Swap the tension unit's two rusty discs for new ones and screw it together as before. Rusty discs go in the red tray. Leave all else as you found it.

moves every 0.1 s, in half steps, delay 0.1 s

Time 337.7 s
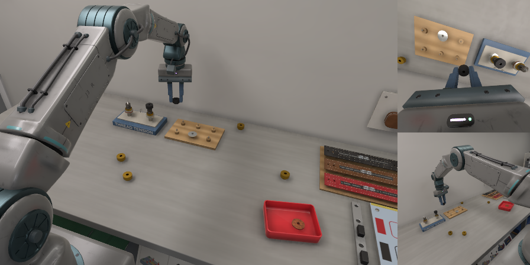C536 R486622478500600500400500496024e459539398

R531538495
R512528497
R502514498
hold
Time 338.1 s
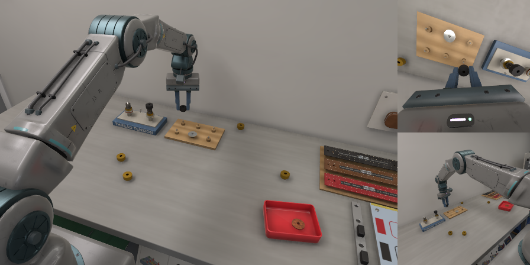C536 R491629477500600500400500495024e463543398

R500502500
hold
hold
hold
hold
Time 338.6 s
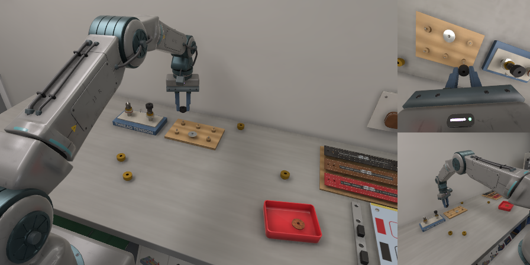C536 R491630477500600500400500495024e463544398

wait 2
R500508500
R500518498
R500530500
R500536500
R500534500
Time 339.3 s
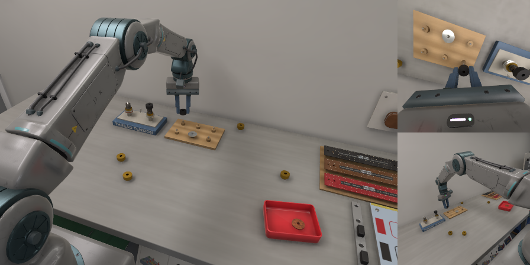C536 R491632477500600500400500496024e463546399

R500528498
R500520498
R500516500
R500512500
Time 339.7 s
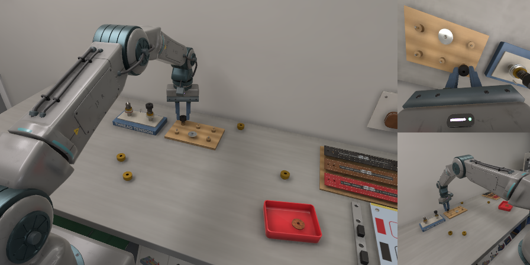C536 R491640477500600500400500496024e464549400

R500508500
hold
hold
R500500500498500500518
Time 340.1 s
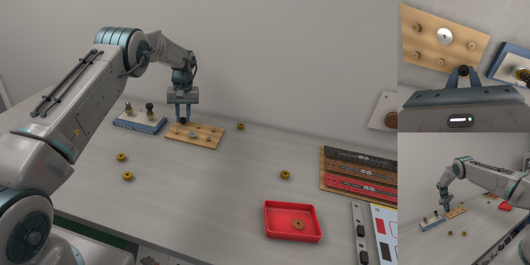C536 R491641477500600500400500496024e464550400

hold
hold
hold
hold
hold
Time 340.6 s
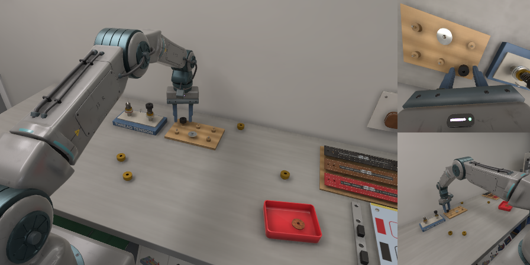C536 R491642477500600499400500496042e464550401

R500488500
R500474500
R498454500
R490436501
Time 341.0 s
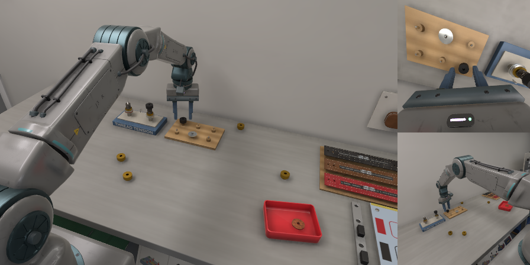C536 R491639477500600500400500496042e464549400

R469420507
R447420508
R420442512
R402468514e441474502
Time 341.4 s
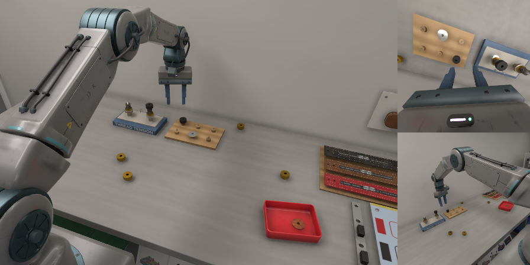C536 R483622479500600500400500496042e460540398

R392486517e437486503
R388496516e441494506
R390500516e445500506
R394504517e447506504
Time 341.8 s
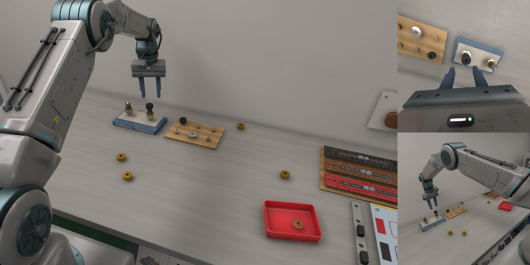C536 R459619482500600499400500495042e447536399

R408510514e453512505
R426514510
R455516505
R477516504
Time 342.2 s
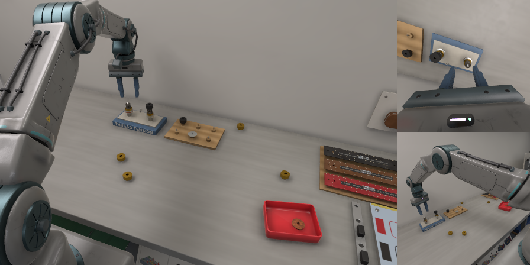C536 R441621485500600499400500495042e437539400

R492510501
R498506500
hold
hold
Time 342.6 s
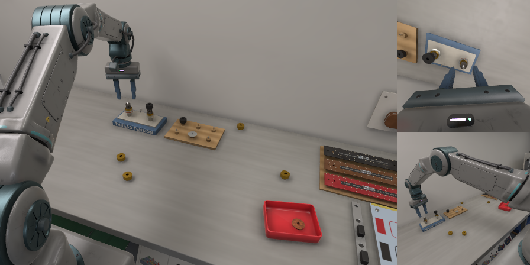C536 R439624485500600499400500495042e435540401

hold
hold
R500500500
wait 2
R500510500502500500500
R502522500
R502538500
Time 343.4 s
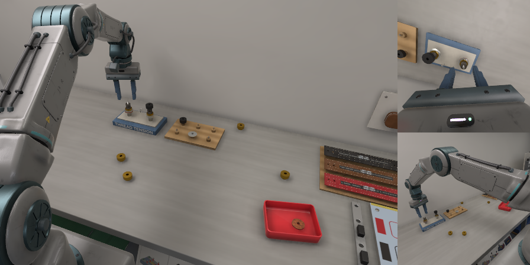C536 R439624485500600500400500495042e436540401

R500548500
R500544500
R500530500
R500518500
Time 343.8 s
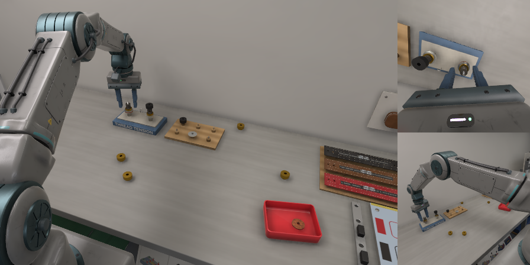C536 R439633485500600500400500496042e436544403

R500510500
R500504500
hold
R500500500500500500481
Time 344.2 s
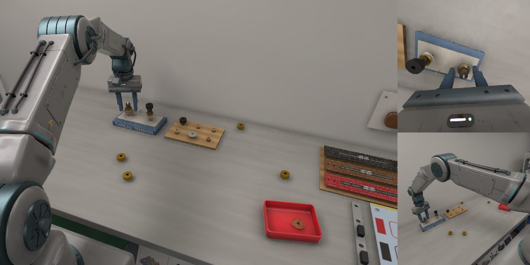C536 R439636485500600500400500496042e436546403

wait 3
R500500500500500500494
hold
hold
R500490498
R500480500
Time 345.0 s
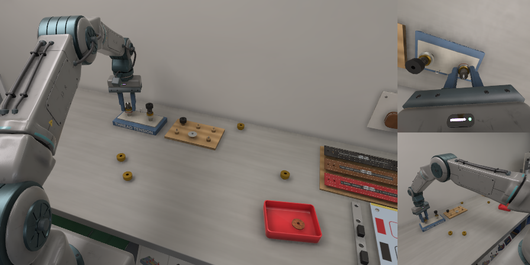C536 R439636485500600500400500496029e436546403

R500468500
R502462500
R502460500
R504460498
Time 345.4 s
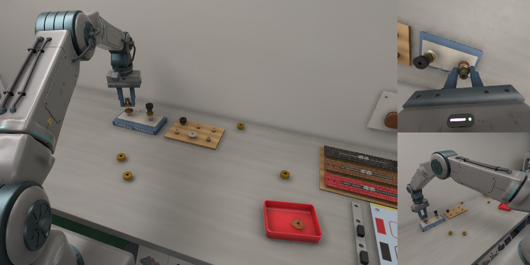C536 R439631485500600500400500495029e436543402

R519460496
R541464492
R570472487
R590484481
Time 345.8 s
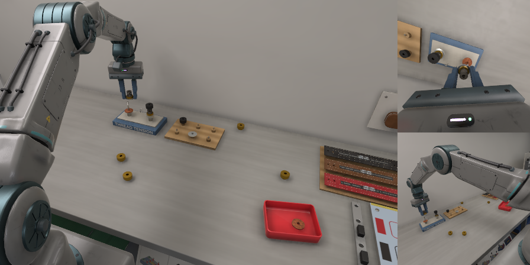C536 R444622484500600500400500496029e438538400

R603492479
R605498479
R605500479
R605500479
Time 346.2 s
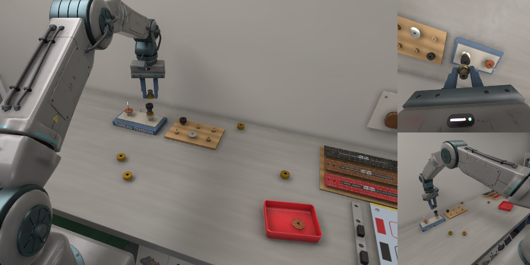C536 R465620480500600500400500496029e449535398

R605500479
R605502479
R603508481
R596516482
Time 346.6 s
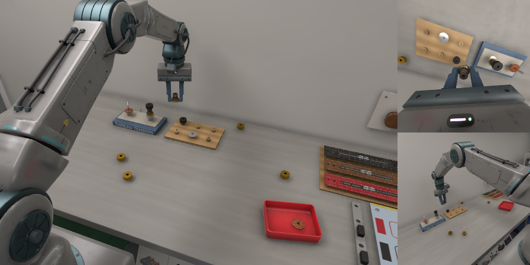C536 R487620476500600500400500495029e460536396

R576528486
R551538489
R527534495
R510524497
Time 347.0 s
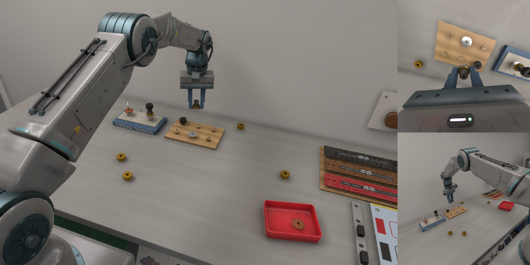C536 R504625473500600500400500495029e469542396

R502510500
R498504500
R500502500
hold
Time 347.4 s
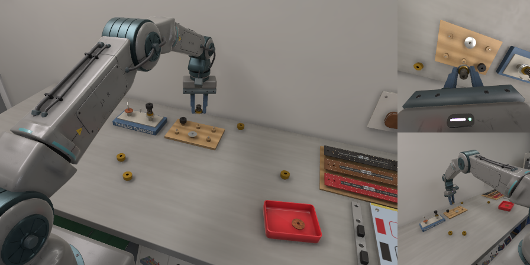C536 R505629472500600500400500495029e470544396

hold
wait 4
R498510500
R498520500
R500536500
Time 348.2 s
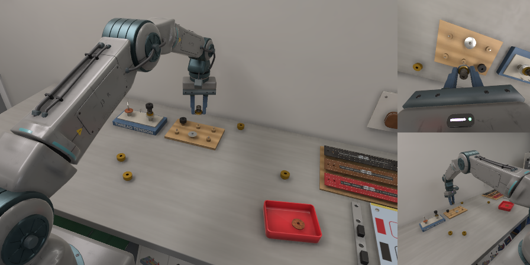C536 R505630472500600500400500496029e470544396

R500546500
R500546500
R500536500
R500524500
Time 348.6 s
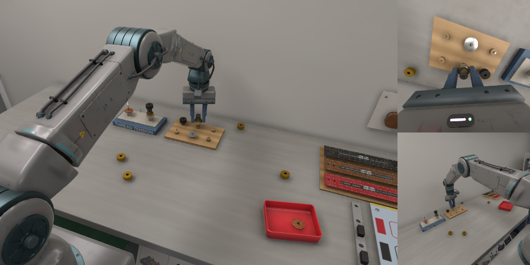C536 R505639473500600500400500496029e471549397

R500518498
R500512500
R500508500
hold
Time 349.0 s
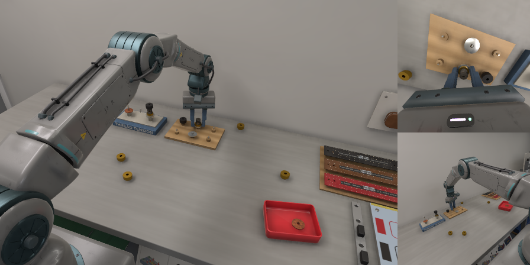C536 R505643472500600500400500496029e471551398

hold
R500502500500500500513
hold
R500500500
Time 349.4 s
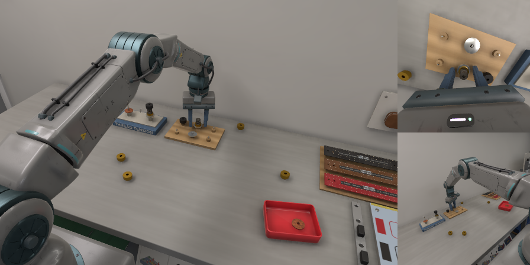C536 R505644472500600500400500496042e471552398

hold
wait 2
R500490500
R500478500
R500460500
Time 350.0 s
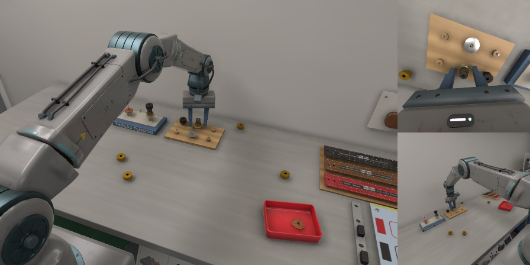C536 R505643472500600500400500496042e471551398

R500444500
R490430501
R475422505
R449428511
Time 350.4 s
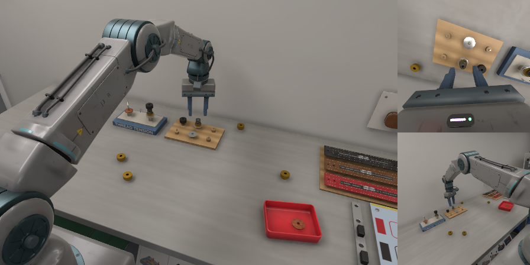C536 R504629473500600500400500496042e470545396

R424444516
R406468518
R395488519
R393496521
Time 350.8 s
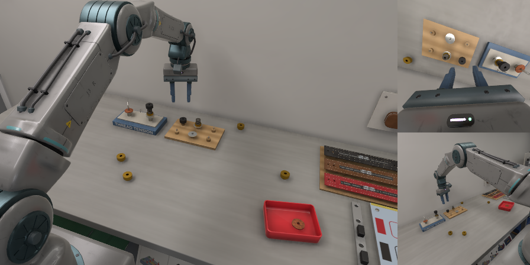C536 R487619476500600500400500496042e462536396

R395500521e440496512
R395500519
R393500519
R395502519
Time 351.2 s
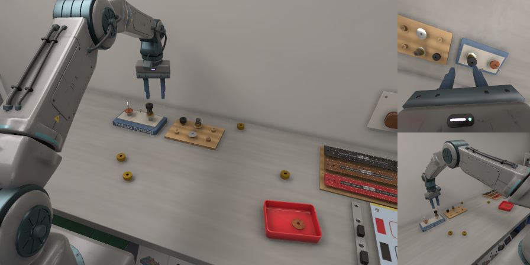C536 R464619480500600500400500495042e449535398

R399504519
R414510517
R434516513
R461516508
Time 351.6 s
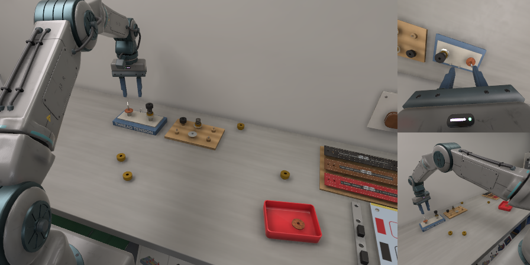C536 R445620484500600500400500495042e438537400

R479514504
R492510501
hold
R502502500
